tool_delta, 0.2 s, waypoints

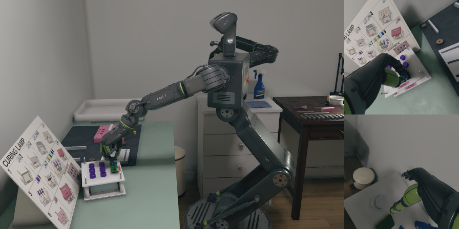R 285 402 2287, -1 100 2, -48 -2 88, 96, tips 15 -12 123, 21 106 124, 4 106 125, -13 107 122, -28 104 102. L -244 560 1179, -1 100 0, 96 1 26, 6, tips 16 -35 125, 24 -56 126, 7 -56 126, -10 -43 56, -22 -42 51. Base. Camera 661, -1 31 95, 100 2 0

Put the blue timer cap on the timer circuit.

R500500500t500500500i500500500r500500500 L500500500500500500494t501490497i498505498m500503499r500501500l501500500 B500500500
